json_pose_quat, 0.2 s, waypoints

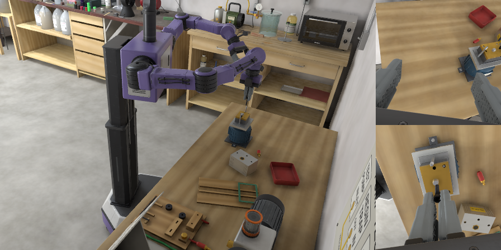R 551 -8 253, -1 -1 -100, 95 -32 -1, 9. L 525 263 332, 57 -51 -64, -66 -75 0, 94. Base. Camera 451 -1417 934, -11 84 -53, 98 17 6
{"right": {"position": [0.551, -0.008, 0.253], "rotation": [0.001, -0.811, -0.585, 0.007], "gripper": 0.009}, "left": {"position": [0.525, 0.263, 0.332], "rotation": [0.150, 0.849, -0.318, 0.395], "gripper": 0.094}, "base": [0.000, 0.000, 0.000]}

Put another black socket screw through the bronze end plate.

{"right": {"position": [0.556, 0.007, 0.224], "rotation": [0.001, -0.811, -0.585, 0.002], "gripper": 0.000}, "left": {"position": [0.524, 0.262, 0.333]}}
